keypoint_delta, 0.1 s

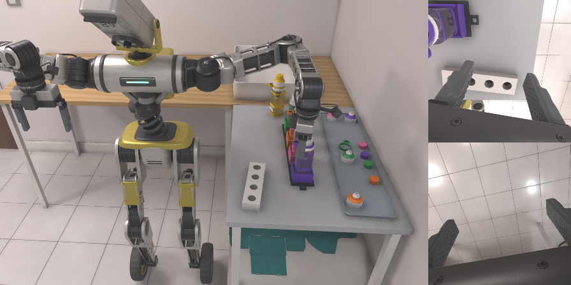R -475 538 844, 0 100 0, 100 0 -6, 110. L 262 674 907, 0 100 0, -29 0 -96, 63. Base. Camera 903, -1 58 81, 100 2 0

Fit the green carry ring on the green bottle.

R501500500499500500499500500 L500501501 B500500484
